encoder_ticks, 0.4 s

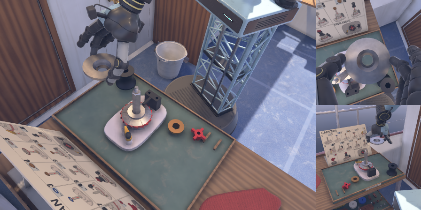R joints 7 27 35 120 104 -27 -3, 703 213 250, 51 0 -86, 4 -100 2, 102, tips 0 -65 176, 30 97 176, 0 60 178, -30 101 174. Torso joints 585. Camera 820 709 699, -33 -51 -79, -88 47 7
2122,2352,2450,3415,3228,1745,2013,102,0,-65,176,30,97,176,0,60,178,-30,101,174,585

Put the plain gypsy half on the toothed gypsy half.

2121,2315,2516,3458,3246,1794,1918,87,0,-42,175,30,96,176,0,25,174,-30,107,170,586
